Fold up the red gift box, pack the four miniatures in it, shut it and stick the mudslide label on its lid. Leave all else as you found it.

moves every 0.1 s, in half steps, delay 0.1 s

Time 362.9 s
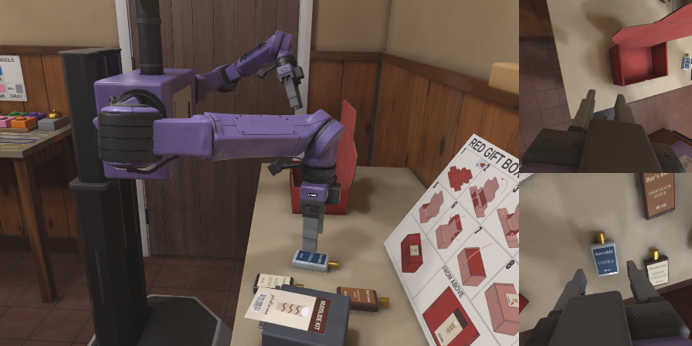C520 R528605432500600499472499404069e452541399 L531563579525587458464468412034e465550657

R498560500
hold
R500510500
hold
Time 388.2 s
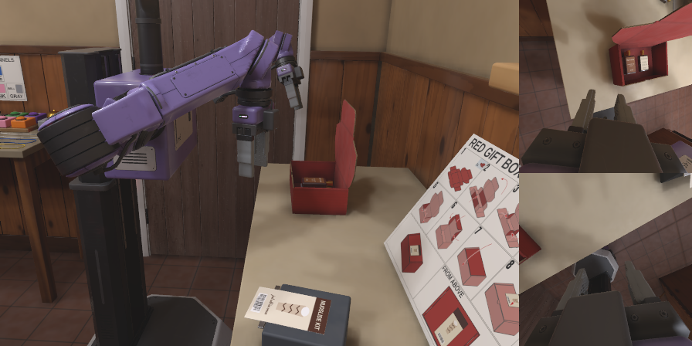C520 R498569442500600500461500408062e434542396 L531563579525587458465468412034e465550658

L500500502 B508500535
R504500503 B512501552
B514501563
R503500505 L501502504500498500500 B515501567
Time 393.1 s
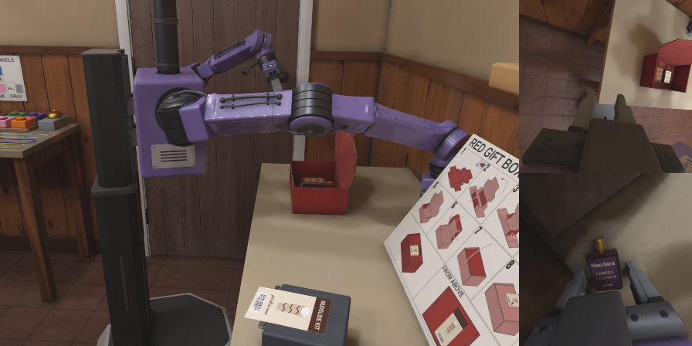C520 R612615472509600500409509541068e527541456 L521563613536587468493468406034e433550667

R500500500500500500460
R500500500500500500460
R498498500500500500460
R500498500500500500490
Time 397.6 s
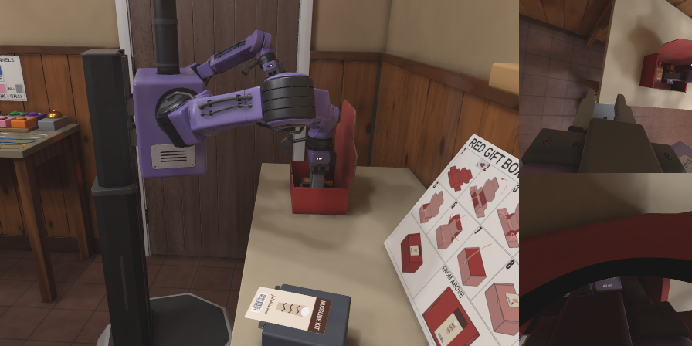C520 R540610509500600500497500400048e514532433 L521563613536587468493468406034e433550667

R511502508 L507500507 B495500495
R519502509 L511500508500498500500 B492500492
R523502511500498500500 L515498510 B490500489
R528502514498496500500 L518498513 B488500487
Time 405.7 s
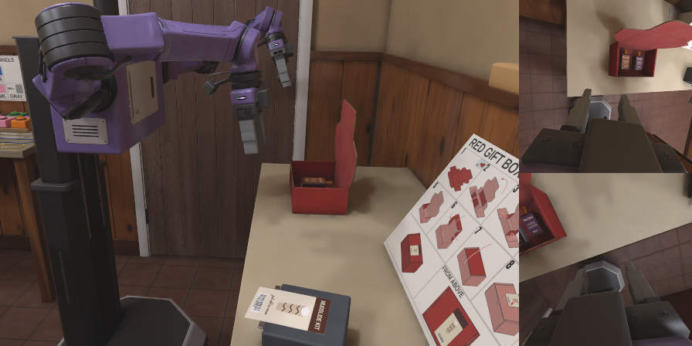C520 R500565466514599496479499402063e434507405 L523545584523588458487460409046e447532652

R571578620502486512500e617514594 L565506445470446566500
R567576621502484510500e612524602 L559502440468444566500
R567576621504484511500e603532608 L559500440468444564500
R567576621504484511500e594544613 L561500440468444564500
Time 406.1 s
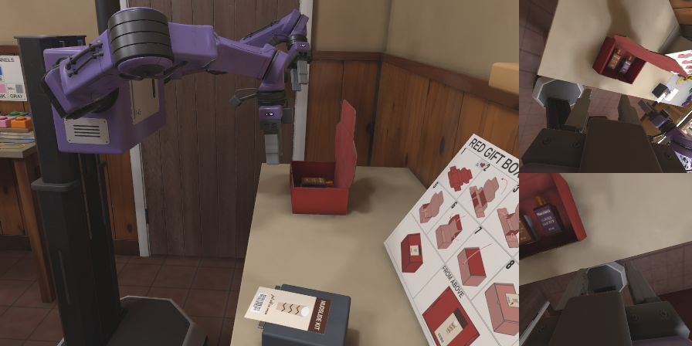C520 R511577484507600497487498401063e453508419 L534546575504585447531449420046e461531643

R569578619504484511500e585554620 L565500441468444564500
R566574615502486510500e571558620 L565500441468444566500
R546554584503490507500e549548590 L565498441468444566500
R525530550 L565496441468444566500
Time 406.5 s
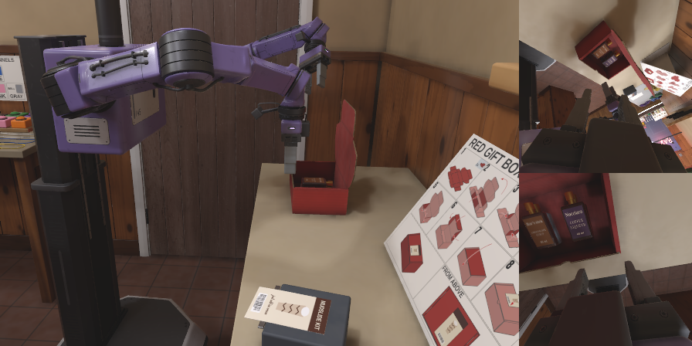C520 R523590504499600499495499400063e469517442 L545546565492572432574458447046e473530630

L567496441468444566500
L568496439468444564500
L572498440468444564500
R502500500 L569498446471446562500
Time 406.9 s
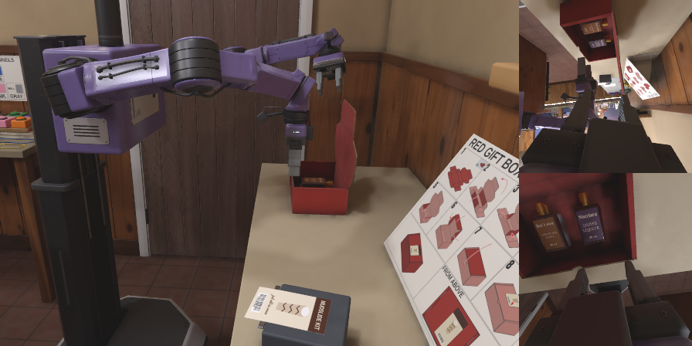C520 R524592506500600500496500400063e470518444 L555546555492557418596483478046e480530619

L552500463477460545500
hold
L511500492
L502498498498496502500
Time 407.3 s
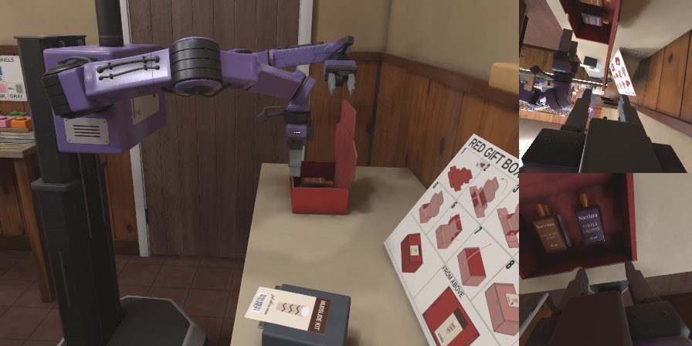C520 R524592506500600500496500400063e470519444 L562546551495547412600501495046e482531614

hold
L502500500
hold
hold
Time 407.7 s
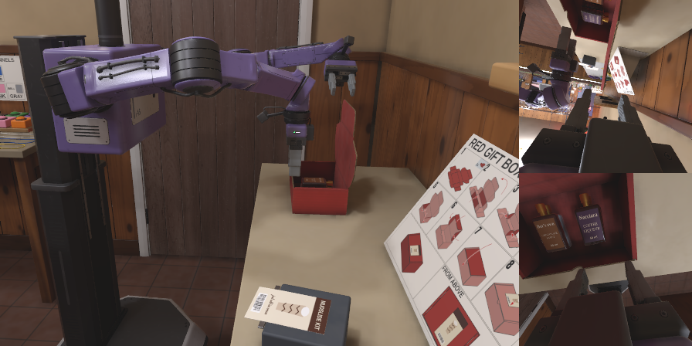C520 R524592506500600500496500400063e470519444 L562546551496547412600502497046e482531614

hold
R498518498 L496512471500500498500e500514500
R498538498 L492526444e500522500
R499550496 L491540422500500498500
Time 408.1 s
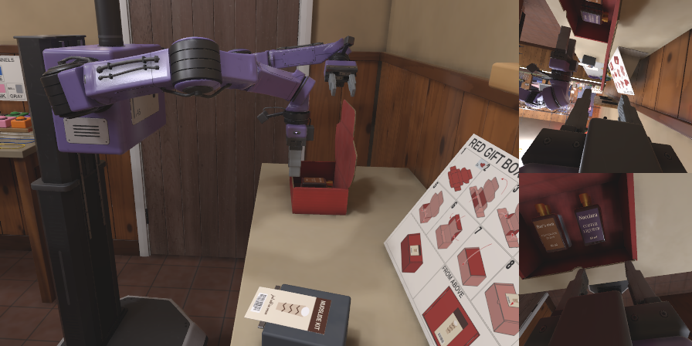C520 R524593506500600500496500400063e470519444 L562546549496547412600501497046e482531614

R498546498 L494542420
R498532498 L497530441
hold
R498512500500498500500 L500506488
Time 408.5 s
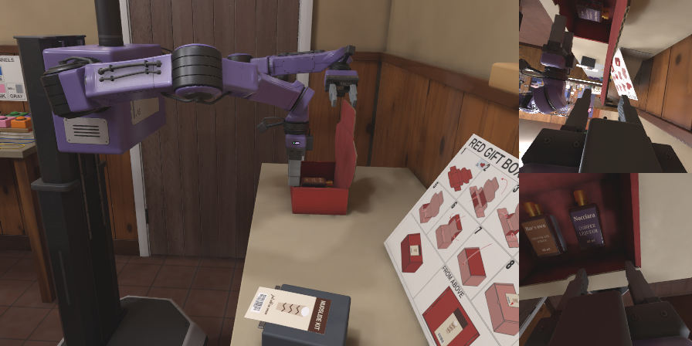C520 R524599506500600500496500400063e471522444 L561552537496547412600501496046e483535612

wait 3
L502500500
hold
L504498501
hold
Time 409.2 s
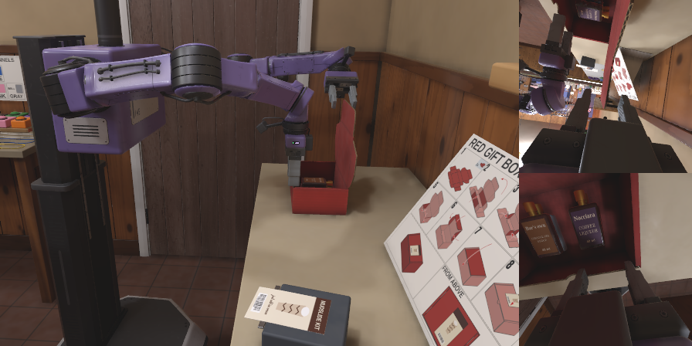C520 R524599506500600500496500400063e471522444 L561553537497547412600500497046e483535611

L504500499
hold
hold
hold
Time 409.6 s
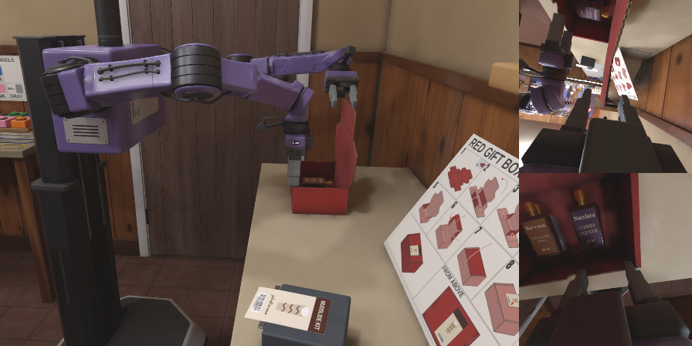C520 R524599506500600500496500400063e471522444 L561552537497547412600500497046e483535611

L502500500500500500460
L502500500500500500460
L502500500500500500469
hold
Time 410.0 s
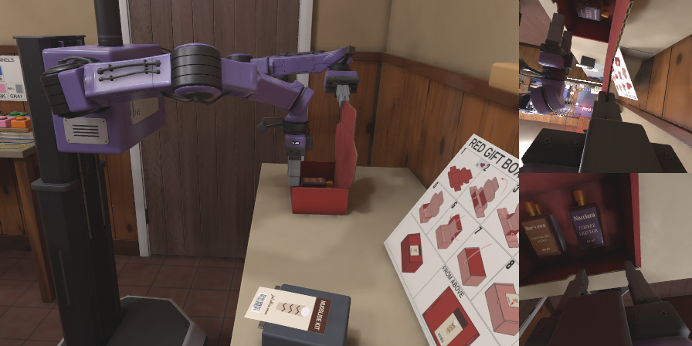C520 R524599506500600500496500400063e471522444 L561552537497547412600500497003e483535611

hold
hold
L502502500499500494500
L490506501499500467500
L476510500497500437500e451532596
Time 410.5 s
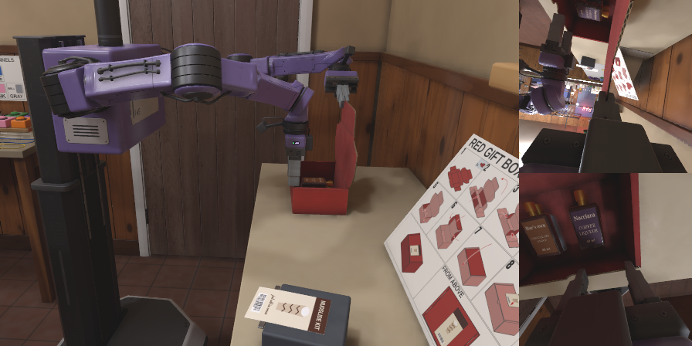C520 R524599506500600500496500400063e471522444 L561552537498547412600496496002e483535613

L462516500497500413500e436542618
L455522501497500398500e424552616
L455528501495500394500e423558600
L455534501495500394500e423566582
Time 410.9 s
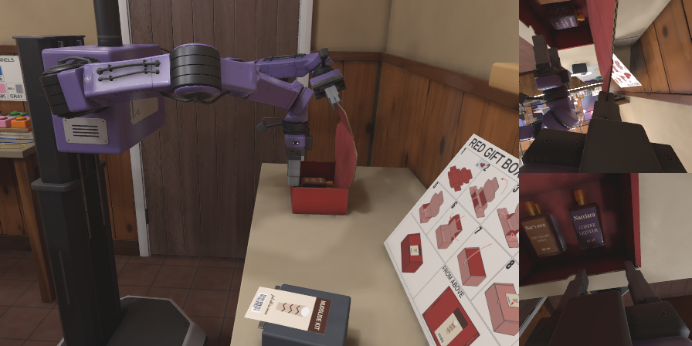C520 R524599506501600500497500400063e471522444 L555554537518542411589455497002e476540626

L462538500495500394500
L468542499497500396500
L476544498497502398500
L482546497497502396500
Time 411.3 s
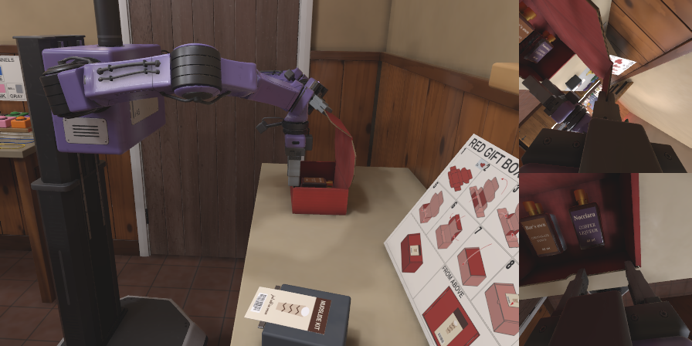C520 R524599506501600500497500400063e471522444 L548559537539520410543410498002e461553639

L490546499497502396500e451624477
L498548498495500396500e456628455
L508546499495498394500e465622438
L514548500495498394500e477608424
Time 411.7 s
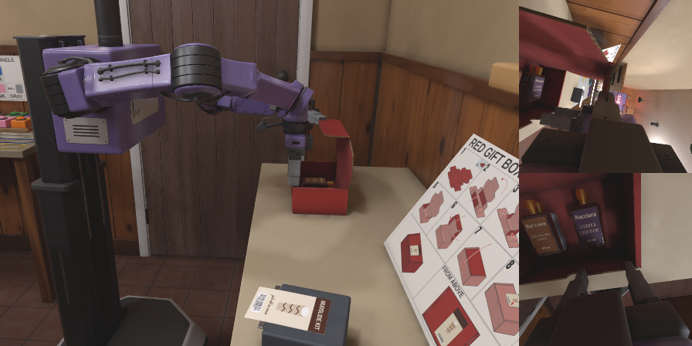C520 R524599506501600500497500400063e471522444 L546565537542499409496400500002e456567637

L520546501496496392500e494586418
L522542501495496398500e512558419
L518530503495494424500e517532442
L512514502496494461500e510510475
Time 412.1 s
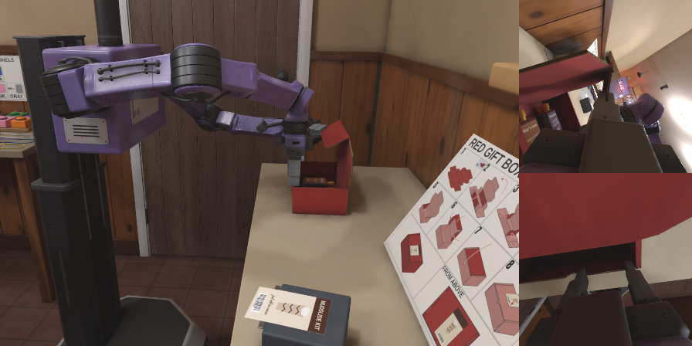C520 R524599506501600500497500400063e471522444 L548572537533474409443418503002e454582625

L500492502498494512500e501474533
L490476501500496555500e497436576
L484468502502496581500e499400599
L482468501504498594500e506380596
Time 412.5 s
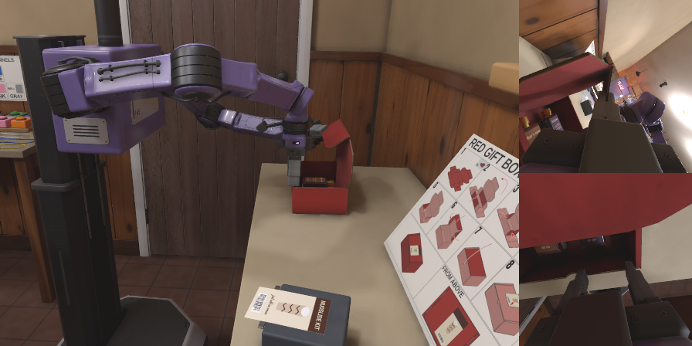C520 R524599506500600500497500400063e471522444 L548571537536475410448415503002e456579626

L486468500506500598500
L490468501504500594500
L496476501504500569500
hold
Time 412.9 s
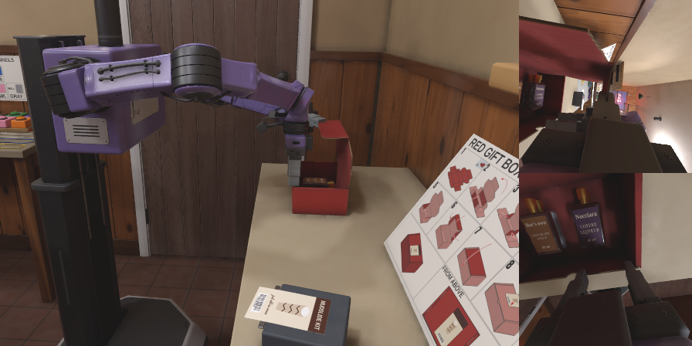C520 R524599506500600500497500400063e471522444 L546565537544499410497400500002e458560639

hold
hold
hold
hold
R500512500500500500492 L502500500500500502540
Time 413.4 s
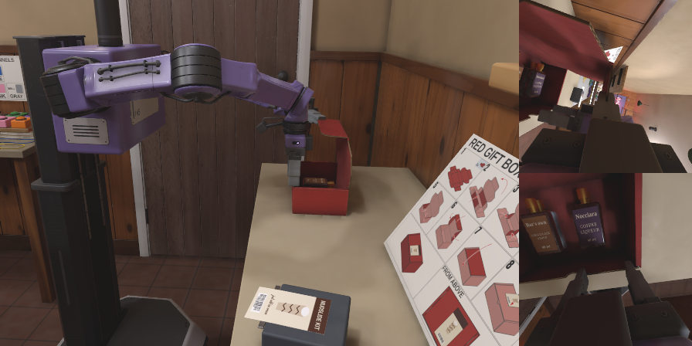C520 R524599506500600500497500400063e471522444 L545564537544504410508400499002e459552642

L502500500498500502540
L502500500498500500534
L502502500500500500500
R500512500500500502500
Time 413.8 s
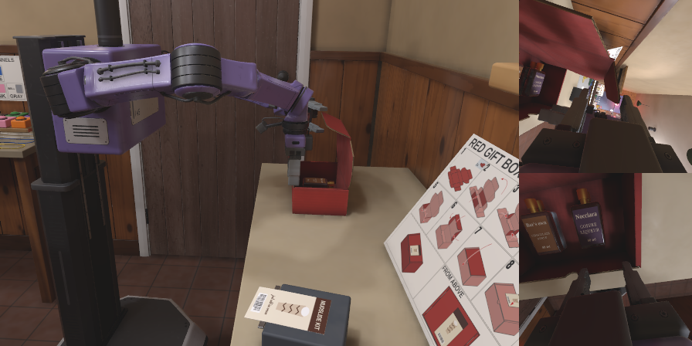C520 R524599506501600500497500400055e471522444 L545564537544504410509400500054e459552642

hold
L496494516501500508500
L483482546500500524500
R500492498500498500500 L476474569509506524500
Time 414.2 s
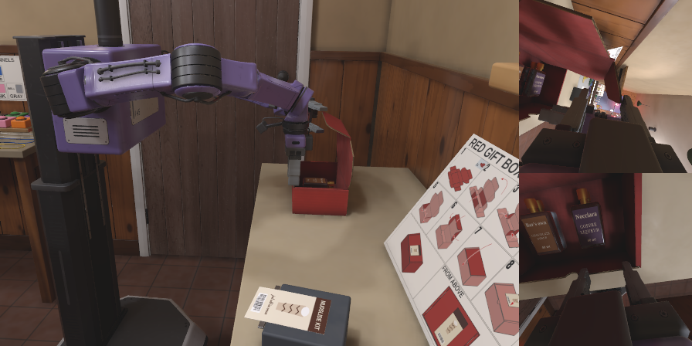C520 R524599506501600500497500400055e471522445 L545564538544505410510401499054e458549643

R503454492502494498500e492482485 L478474578521518507500
R518424476508478489500e480474457 L490484569535530479500
R537410453518454474500e469488421 L502494553545540454500
R553420431524432463500e455508392 L510502540552548437500
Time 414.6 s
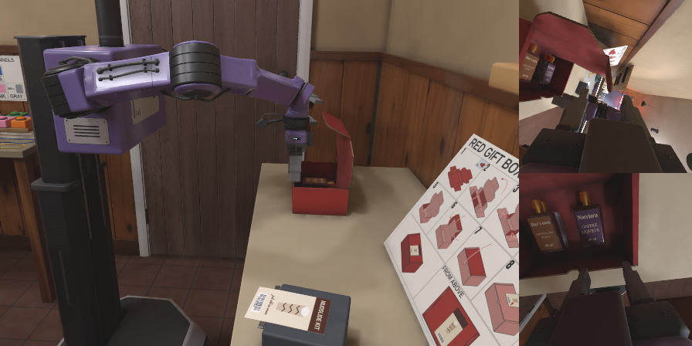C520 R525592504503600502503502400055e469519439 L542560550535516408511401487054e454540647

R563430418529418456500e447534381 L515508533555550427500
R566434413529412454500 L520510531556552425500
R565434415531412452500 L521512533554552425500
R563434414530412450500 L521510533554552425500
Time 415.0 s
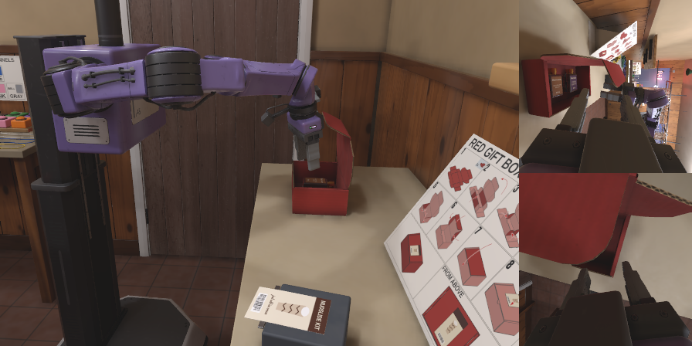C520 R533582494518596520540511409055e463523425 L544561554521531407473411464054e458538645

R561434414532412450500 L523510536554552425500e530492472
R561434414532412450500e473558464 L523510536554550425500
R559436416532412450500 L525510536554550425500
R553462443527424457500 L527512536554550425500
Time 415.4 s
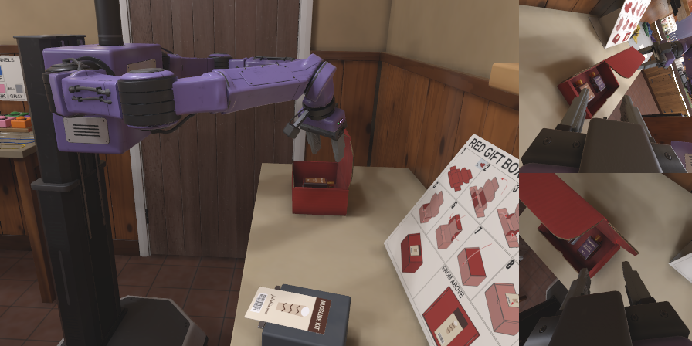C520 R543571480526584547580508441055e455530415 L547562560512550414430443457054e464537640

R546506491519448468500 L529512535554552425500
R533534523511472483500 L530522519548546434500
R520534529 L530544490536534449500
L524550473523520469500
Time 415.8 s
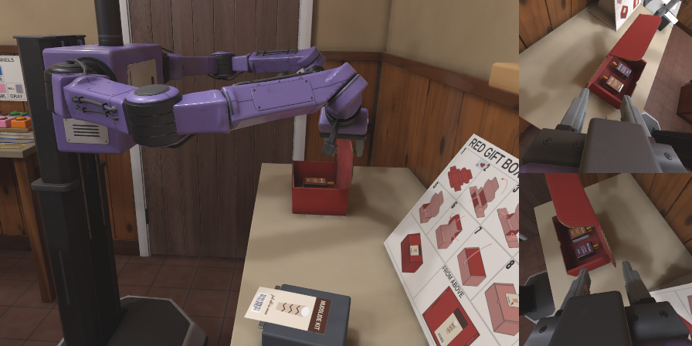C520 R551569476522573565596496472055e459538419 L553565565515569429404493473054e468535636

L514538474511510483500
hold
hold
hold
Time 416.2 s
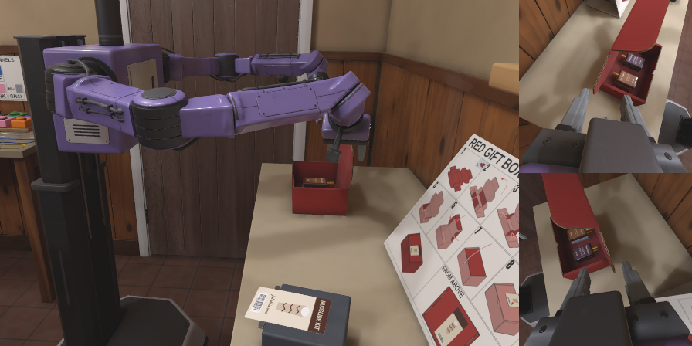C520 R552571477522572566596496473055e459538419 L555570561517572433402504479054e470536634

hold
hold
hold
L498500498
